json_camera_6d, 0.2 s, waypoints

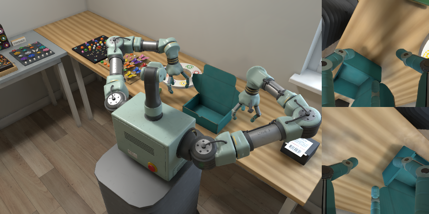R 397 38 1291, -2 72 69, -76 -46 46, 76, tips 0 -46 147, 40 23 146, -40 23 146. L 89 -114 1498, 17 81 56, -40 -47 79, 88, tips 0 52 146, 45 -26 146, -45 -26 147. Base. Camera 1032, -3 -75 -66
{"right": {"position": [0.397, 0.038, 1.291], "rotation": [-0.650, 0.516, -0.557, -0.759, -0.460, 0.460], "gripper": 0.076, "thumb": [0.000, -0.046, 0.147], "index": [0.040, 0.023, 0.146], "middle": [-0.040, 0.023, 0.146]}, "left": {"position": [0.089, -0.114, 1.498], "rotation": [-0.902, 0.354, -0.245, -0.398, -0.467, 0.790], "gripper": 0.088, "thumb": [0.000, 0.052, 0.146], "index": [0.045, -0.026, 0.146], "middle": [-0.045, -0.026, 0.147]}, "base": [0.000, 0.000, 0.000]}

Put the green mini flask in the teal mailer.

{"right": {"position": [0.397, 0.039, 1.290], "rotation": [-0.650, 0.516, -0.557, -0.759, -0.460, 0.460], "gripper": 0.076, "thumb": [0.000, -0.045, 0.146], "index": [0.040, 0.024, 0.146], "middle": [-0.040, 0.023, 0.146]}, "left": {"position": [0.040, -0.138, 1.543], "rotation": [-0.988, 0.154, -0.013, -0.103, -0.595, 0.797], "gripper": 0.088, "thumb": [0.000, 0.052, 0.146], "index": [0.045, -0.026, 0.146], "middle": [-0.045, -0.026, 0.147]}, "base": [0.000, -0.001, 0.000]}
